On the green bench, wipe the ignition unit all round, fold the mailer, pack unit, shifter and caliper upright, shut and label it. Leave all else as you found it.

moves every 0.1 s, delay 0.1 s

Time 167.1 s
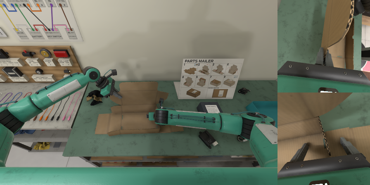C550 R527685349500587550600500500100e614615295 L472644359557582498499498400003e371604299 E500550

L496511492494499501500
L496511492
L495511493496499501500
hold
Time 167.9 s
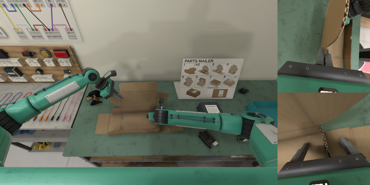C550 R527685348500586551600500500100e614615295 L472644357558582498501496400002e370604298 E500550

R500506501507500500500
R500506500
R500506499505501500467
hold
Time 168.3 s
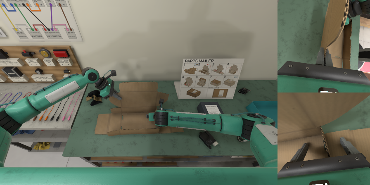C550 R527685349499584554600500501100e614616294 L472643356558582497501496400002e370604297 E500550

hold
hold
R501506498502500500466
hold
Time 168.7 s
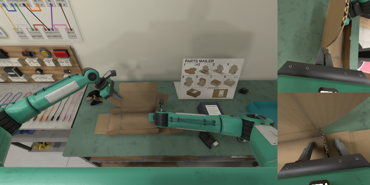C550 R527685349500583556600500500058e614616293 L472644356558582497501495400002e370604297 E500550

hold
L497510497
R501506499500501500466
hold
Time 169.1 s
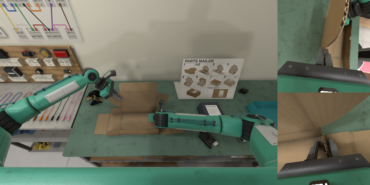C550 R527685349500583556600500500025e614617294 L472644356558581497501495400002e370604297 E500550

R502506499501500500500
hold
hold
hold
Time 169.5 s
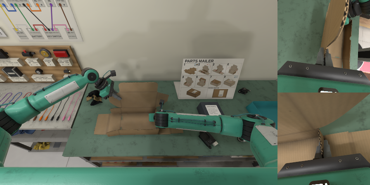C550 R527685349500583556600500499002e614617293 L471644356558581496501495400002e370604297 E500550

R499508498
R499510498
R499512498
R499514498
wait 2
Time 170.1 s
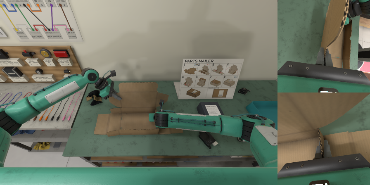C550 R527685349500583556600500499002e614617294 L471644357558581497501495400002e370604297 E500550

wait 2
L496511508487501501500
L495512517476502501500
L495514521471502501500
L496515520473501502500
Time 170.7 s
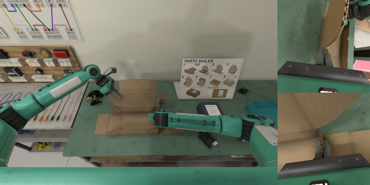C550 R527685349500583556600500500002e614617294 L471645362558577473499468405002e380605306 E500550

L496516518475500502500
L496515515480500503500
L496509502497500503500
L496501488516500503500
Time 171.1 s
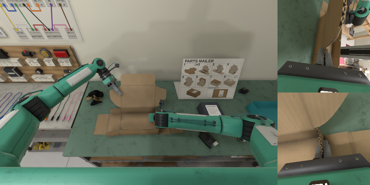C550 R527685349500583556600500500002e614617293 L471648368558566453499443418002e392605313 E500550

R499515498 L496498479527500503500e458498473
L496501477526501502510e461498473
L497504482519501502500e472498479
L499502489512501501521
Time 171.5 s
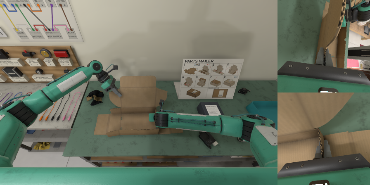C550 R528685349500583556600500500002e615617294 L471646360557580481500477403012e376604303 E500550

R500514498 L500499495506501500500
hold
hold
L500500500500500500500
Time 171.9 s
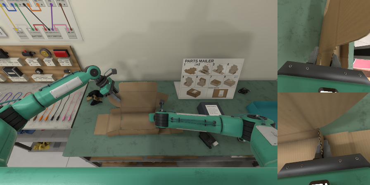C550 R527685349500583556600500500002e615617293 L470646358557581485499482402033e374604301 E500550

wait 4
L501500501
hold
L501501500
hold
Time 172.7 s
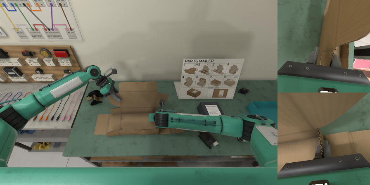C550 R527685349500583556600500500002e615617293 L471646358557581485499482402033e374604301 E500550

hold
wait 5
L480488500
L461476500
L452474501
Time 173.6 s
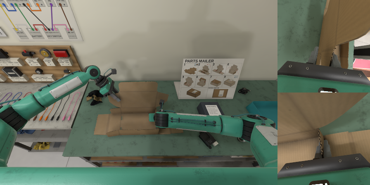C550 R527685349500583556600500500002e614617293 L465643358557581485500482402033e369601298 E500550

L454482501501499500489
L459501505505493498500
L465521508510486495481
L470536509513482493500e477506459
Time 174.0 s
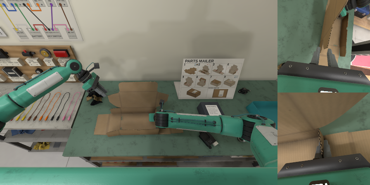C550 R527685349500583556600500500002e615617293 L447639360559580494506488401012e358599287 E500550

L476542509513482494497e483508463
L490547505508488496500e496514479
L504550501503495498494
L515552498
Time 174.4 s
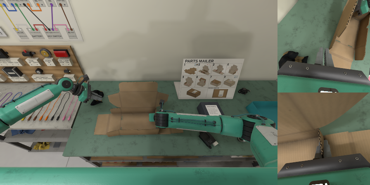C550 R528685349500583556600500500002e615617294 L439658363565574517525500403000e356604277 E500550

L520549497
L528538497
L533525498
L529514492500498501500
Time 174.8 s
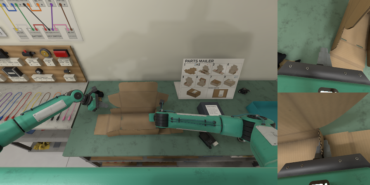C550 R528685349500583556600500500002e615617293 L449676362565574517526500403000e363614279 E500550

L520508485499494503500
L511503480498484505500e498509484
L505501477496475508500e502522470
L506500475495468509500e513536464
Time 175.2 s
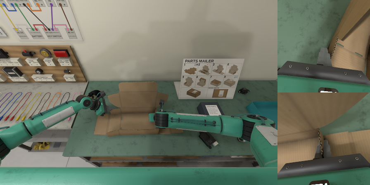C550 R528685349500583556600500500002e615617293 L456679356557578526541500409000e364619273 E500550

L510499476493464509500e524540471
L516499479492461509500
L522499483491461508500
L529499489492465506500
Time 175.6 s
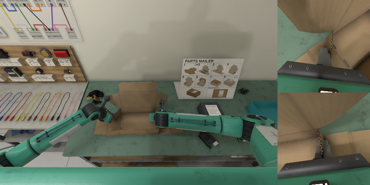C550 R528685349500583556600500500002e615617294 L461679346529587540581500441000e377636264 E500550

L536499496495472503500
L540499507497479501500
L537500519499484501500
L526500521500489501500
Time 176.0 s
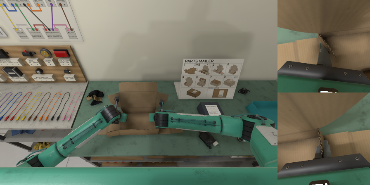C550 R527685349500583556600500500002e614617294 L477679348509590542598501478000e399647270 E500550

L513500511
hold
hold
hold
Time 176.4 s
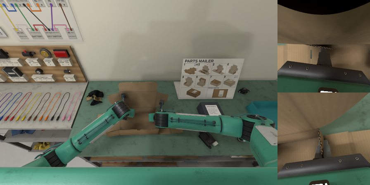C550 R527685349500583556600500500002e614617293 L480679350506590543599501483000e404648272 E500550

hold
L482500486500507500500
L465498475500514500500
L460489480500515499500
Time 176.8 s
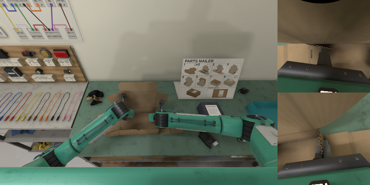C550 R527685349500583556600500500002e614617293 L473678345510590542596501473000e394645267 E500550

L467477492499512499500
L479463498499507500500e473481508
L489455495499503501500e485485514
L497464479495502503500
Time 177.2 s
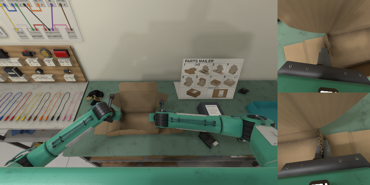C550 R527685349500583556600500500002e615617293 L463664342515591539593501462000e382638268 E500550

L501479461489504505500
L504492448485506507500
L505498442484506507500
L505503441484506507500e505504498
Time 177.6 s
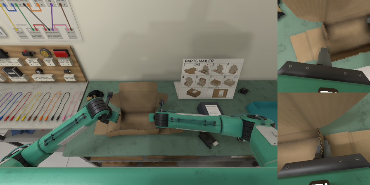C550 R527685349500583556600500500002e614617294 L463659326510596524590501456000e382638269 E500550

L504510444486506507500e498498501
L503525459491503504500e492497494
L501540475
L495545492498497500500
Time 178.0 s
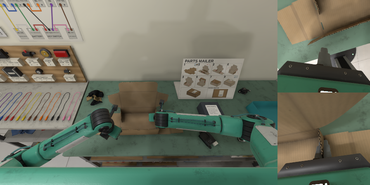C550 R527685349500583556600500500002e614617294 L464666306504600509587501451000e380637266 E500550

L489539506499493500500
L481523520500485500500
L477508530500478500500
L485500539499475501500
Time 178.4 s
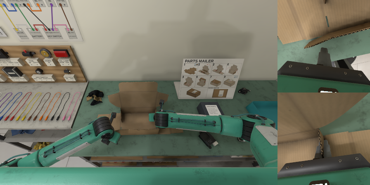C550 R527685349500583556600500500002e614617294 L459679310503600509594501465000e377637261 E500550

L499499541497476501500
L515498538496481501500
L527498532496487500500
L537499519497493500500
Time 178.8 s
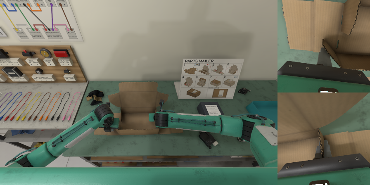C550 R527685349500583556600500500002e615617294 L460679326500600504600501496000e391642270 E500550

L541500505497498500500
L540500488
L534500478500500500500
L520500482
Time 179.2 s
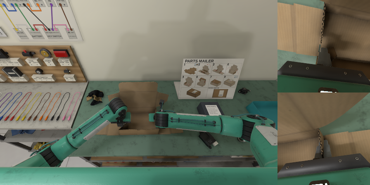C550 R527685349500583556600500500002e614617293 L478679325499600501600501500000e404647274 E500550

L507500493
hold
hold
L481500514e485492505
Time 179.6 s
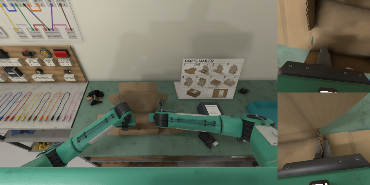C550 R527685349500583556600500500002e614617293 L480679323499600501600501500000e405647273 E500550

L462499525500500500510
L449498518502500500507
L447498504503500500511
L447494508503500500500
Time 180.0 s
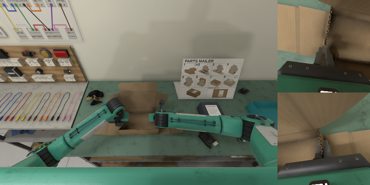C550 R527685349500583556600500500002e614617293 L461679329499600503600501500016e390642271 E500550

L449491518501500500540
L450497518498500497540
L453506511496500495540
L468517505497500496538
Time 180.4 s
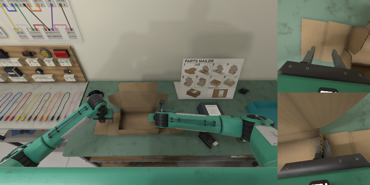C550 R527685349500583556600500500002e614617293 L443677336503600502600497500071e376634267 E500550

L486524502
L497518500
hold
hold
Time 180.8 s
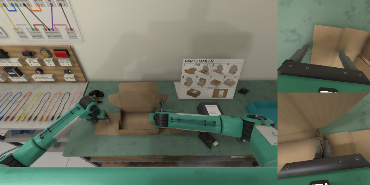C550 R527685349500583556600500500002e614617293 L436684337505600500600495500098e375634265 E500550

hold
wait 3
L501499500
hold
hold
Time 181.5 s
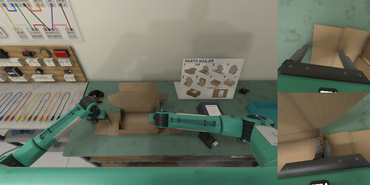C550 R527685349500583556600500500002e615617293 L437684337505600500600495500098e375634265 E500550

hold
L500501500
L500503500
L500505500
L500505500
L500504500
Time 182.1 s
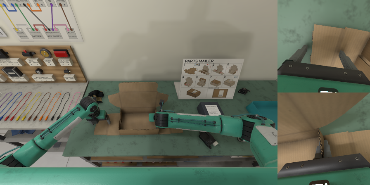C550 R527685349500583556600500500002e615617293 L437686337505600500600495500098e376635264 E500550

L501503500
hold
L503502500
L505501500
